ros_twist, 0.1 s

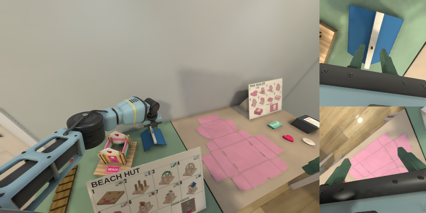R 324 -468 333, 1 -1 -100, 1 100 -1, 110. L 612 95 100, 0 0 -100, 39 -92 0, 36. Base. Head 5 38. Camera 157 8 662, 79 7 -62, 9 -100 0

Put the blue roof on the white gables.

right_twist: {linear: {x: 0.000, y: 0.000, z: 0.000}, angular: {x: 0.00, y: 0.00, z: 0.00}}
right_gripper: {position: 0.110}
left_twist: {linear: {x: -0.009, y: 0.001, z: -0.083}, angular: {x: 0.00, y: 0.00, z: 0.00}}
left_gripper: {position: 0.036}
cmd_vel: {linear: {x: 0.000, y: 0.000}, angular: {z: 0.00}}
head: {pan: 0.00, tilt: 0.00}
